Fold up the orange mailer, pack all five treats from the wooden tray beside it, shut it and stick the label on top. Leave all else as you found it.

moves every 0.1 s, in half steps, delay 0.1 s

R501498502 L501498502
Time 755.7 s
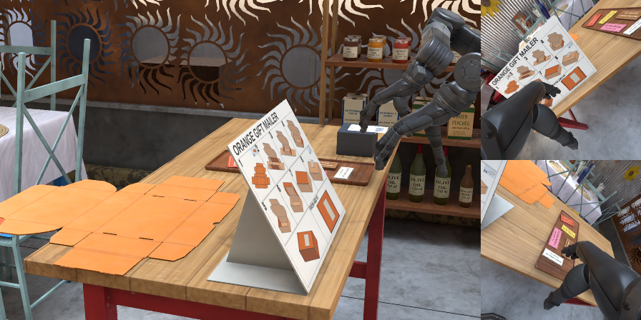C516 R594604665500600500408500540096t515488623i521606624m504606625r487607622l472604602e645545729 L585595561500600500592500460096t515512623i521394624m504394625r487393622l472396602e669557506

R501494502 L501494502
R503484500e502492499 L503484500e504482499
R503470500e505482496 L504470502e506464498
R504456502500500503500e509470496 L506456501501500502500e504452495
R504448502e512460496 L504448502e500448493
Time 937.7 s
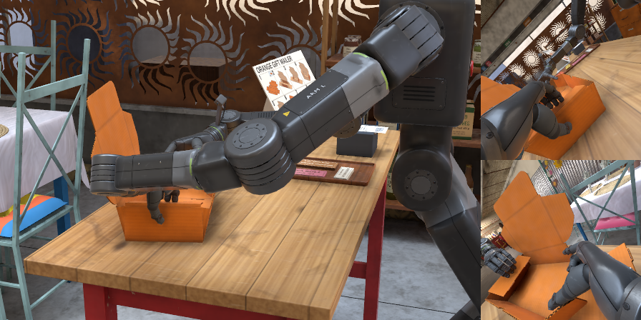C516 R465621641495538407400500506071t507489623i515606624m507544574r490540566l478539560e568596677 L461623576516588544466547418046t515483625i521422625m503422625r487423622l472421609e508574505

Rt507499500m499500501 L503518500m501503500
L503516500497500500500i500505500
Lt499500499i500506499
Rt502499500 Lm501504500
Li499506499
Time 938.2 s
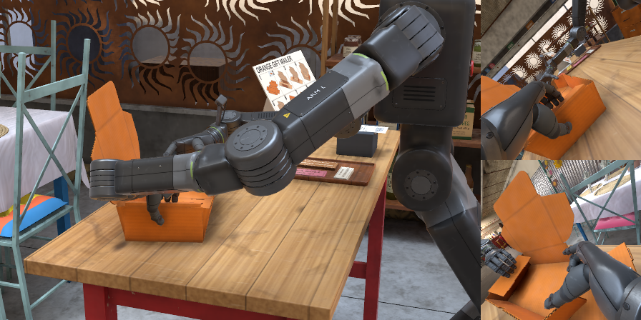C516 R465621641495537407400500506071t515489623i515605624m506543574r490540566l478539560e568596676 L461624576516587546466549419047t515483624i521421625m504422625r487423622l472421609e508574506

Lt499500500i499507500
Rm501501501 Lm500504501
hold
R500498500 Lm500504500
R498486504503498500500 L502514499i500507499m501504500
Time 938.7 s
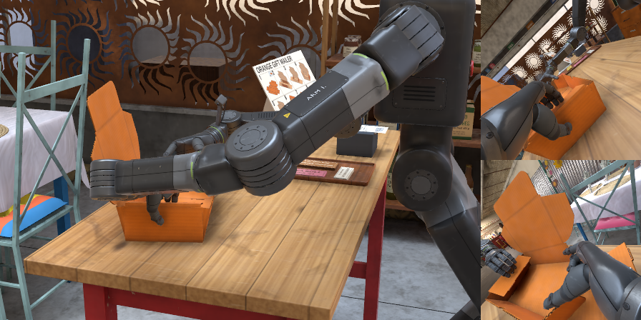C516 R465621641494537407400500506072t516488623i515606624m506544575r490540566l478539560e568596677 L461624576516587546466549419047t515484624i520422626m504422626r487423622l472421609e508575506

R497474512507498500500 L502510499t499499500
R497468527512500499500 L502508499m501505500
R501476539519500499500m500500499 L503506498
R501490546522500499500 Lt499498500
R503504545523500498500m500499499
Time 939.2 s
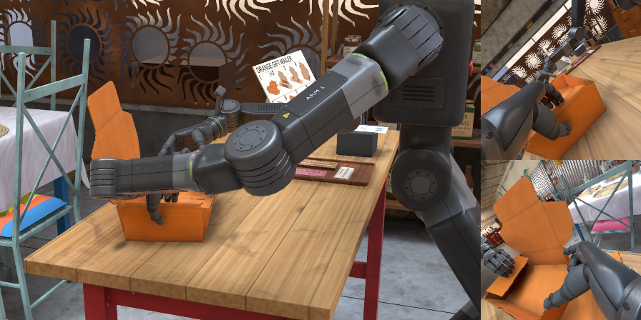C516 R464617647495547412400500505072t516488623i515606624m507544575r490540566l478539560e568593683 L461623576516588545466548419046t515484624i521423625m504423626r487423622l472421609e508574505

R503526528519500499500 Li500506500
R501534509516500501500 Lm500504499
R501532484510500500500 Lt500497500
R499518468
R498508457e500506493
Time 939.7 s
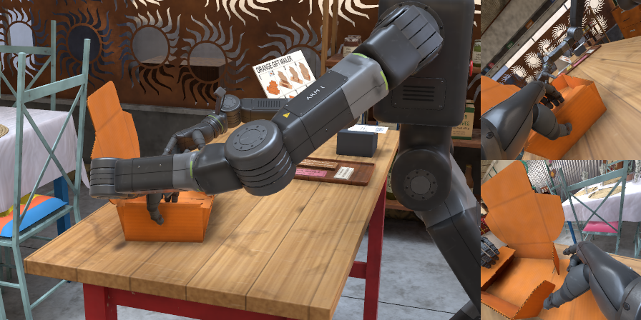C516 R464623650496558419400500505072t516488623i515606624m507543574r490540566l478539560e568593683 L461623576516588545466548419046t515484625i521423626m504423626r487423622l472421609e508574505

R500502456e500504493 Li500506499m500503499
R500498456e500506493 Lt500497500
R500496456e499508488
R500498456e498508487
R500496463 Lt500497499
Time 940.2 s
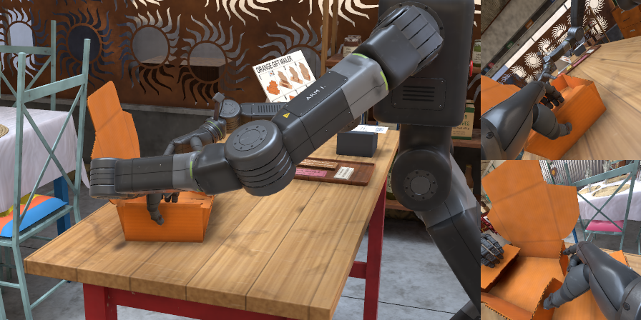C516 R464624640496558419400500505072t515488623i515606624m507543574r490540566l478539560e568594681 L461623576516588545466548419046t515484625i521423625m504423625r487423622l472421609e508574505

R501496492496500501500i501500500
R502494520491500501500 Lt500496499
R503492538486500501500
R503486538483500500500
R502478526474500502500
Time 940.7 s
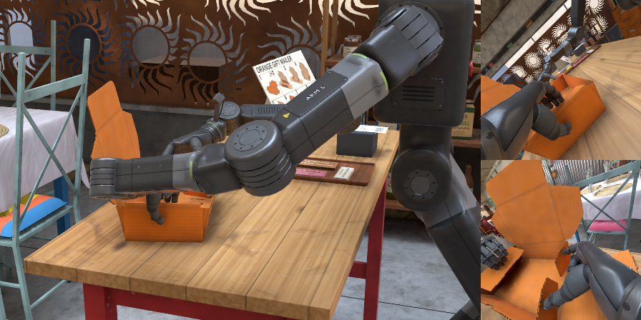C516 R464623641496552415400500505072t515488623i515606624m507543574r490540566l478539560e568594680 L461624576516588545466548419045t515483624i521423625m504423625r487423622l472421609e508574505

R502472513467500502500
R502480496461500501500
R501488484460500502500 Lt499497500
R501498477460500502500
R500500476464500501500
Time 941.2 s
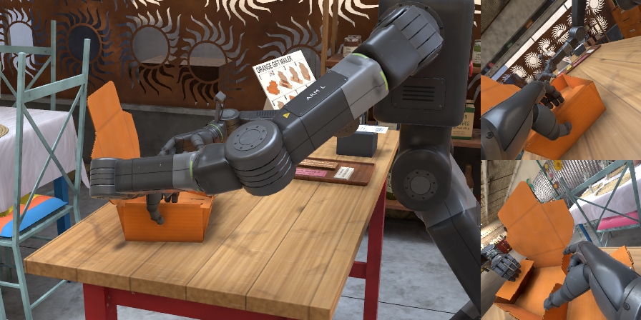C516 R464617641495525403400500505072t515488623i516606624m507543574r490540566l478539560e566597674 L461624576516588545466548419045t515483624i521423625m504423625r487423622l472421609e508574505

R501502482477500502500
hold
hold
hold
hold
R501498502 Lt500496500
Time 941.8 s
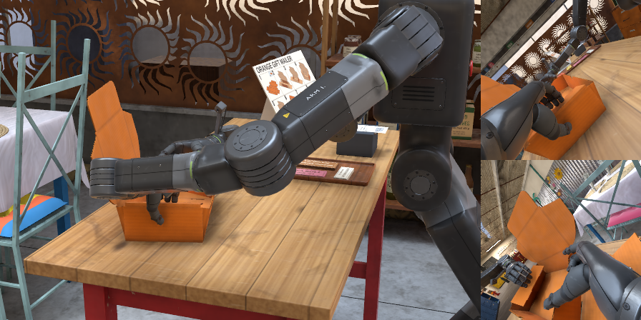C516 R464617638495512401400499505072t515488623i516606624m507543574r490540566l478539560e565597670 L461624576516588545466548419045t515483624i521423626m504423625r487423622l472421609e508574505

Li499507500
hold
hold
Lt500497500
Li500507499
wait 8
Li501507499
hold
R500502497 Lm500502499
R499506491 Lt500497499i500507499
R500510490
R501512494 Lm500502500
R503512500 L503506500
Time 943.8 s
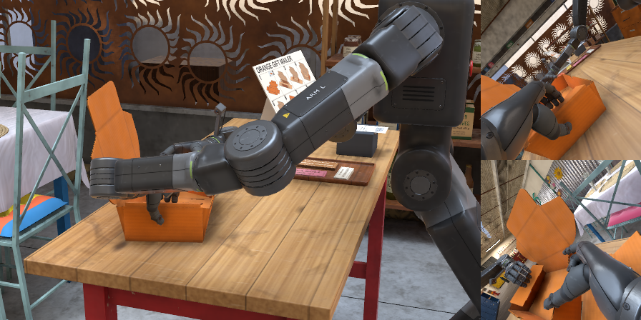C516 R464619637495512401400499505072t515488623i516606624m507543574r490540566l478539560e564597669 L461624576516588545466548419045t515483624i521423625m504423625r487423622l472421609e508574505

R501512502 L503504500
R503510500t498500500 L503502500
Ri499500500 L503500500
R503506500t495501500i498500500 Lt500497500
Rt494501500i497500500 L502500499
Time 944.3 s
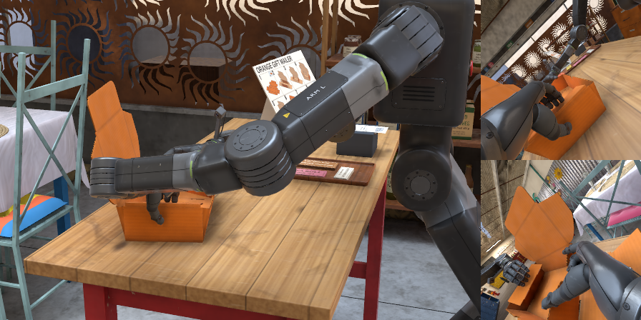C516 R463620637494512401400499505073t519487623i517606624m507543574r490540566l478539560e563597669 L461623576516588545466547419045t515483624i521424625m504424625r487423622l472421609e508574505

Rt493501500 Lm500501500
Rt492501500 Li499506500m500501501
Rt491502500i496499500 Lm500500501
Rt494505501i497496501
R503514500t496510502i498491502 Lt500497500
R503518500t497512501i499489501
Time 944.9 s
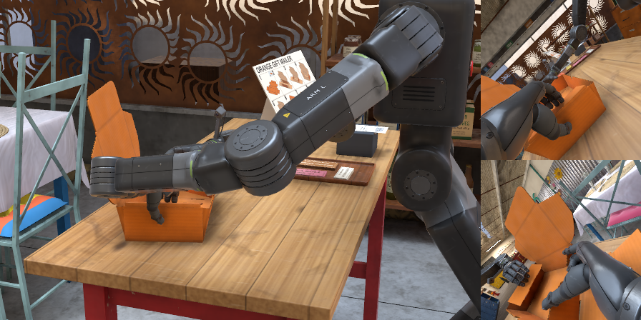C516 R463620637494511401400499505071t518488623i516605624m507543574r490540566l478539560e563597669 L461623576516588544466547419044t515483624i521424626m504424626r487423622l472421609e508574505

Rt496514501i498488501 Lm500500499
Rt495505500i498496500 Li500504499m500499499
Rt495505500i498496500
Rt495510501i498490501m500500499r500500499l500500499 Li500503499m500499500
Rt496524500i499476499m500500497r500500497l500500497 Li500502499
